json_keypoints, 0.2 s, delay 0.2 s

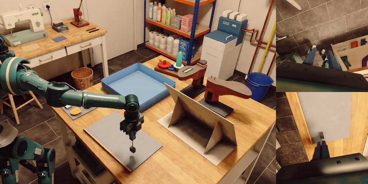R -99 -771 147, 0 0 -100, 76 -64 0, 3. L 472 121 162, 0 1 -100, 24 -97 -1, 38. Base. Camera -859 -846 985, 80 5 -60, 6 -100 0
{"right": {"points": [-98.4, -770.8, 267.4, -107.9, -763.8, 147.4, -90.0, -778.9, 147.4]}, "left": {"points": [472.4, 120.5, 282.2, 478.9, 93.0, 162.0, 464.9, 149.3, 162.4]}, "base": [0.0, 0.0, 0.000]}

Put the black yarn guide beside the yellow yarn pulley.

{"right": {"points": [-13.6, -740.9, 282.6, -20.7, -734.6, 162.5, -6.0, -748.5, 162.6]}, "left": {"points": [472.7, 120.3, 281.9, 479.1, 92.9, 161.8, 465.1, 149.1, 162.1]}, "base": [0.1, 0.0, 0.000]}
